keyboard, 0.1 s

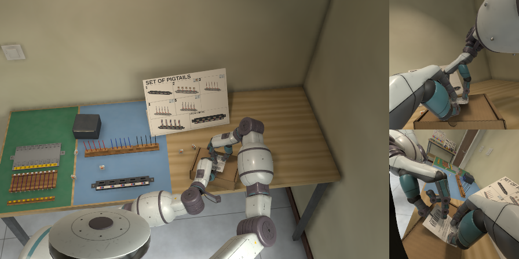R 136 1508 1061, -3 100 -5, -96 -1 29, 20, tips 22 37 153, 30 78 155, 7 78 154. L 113 1494 998, 42 68 60, 10 62 -77, 8, tips 20 -36 154, 24 -75 155, 9 -54 86. Base. Camera 2403, 1 78 63, 100 -1 0

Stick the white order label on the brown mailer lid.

R> x1 L> a1 s5 z2 thumb 1 -1 0
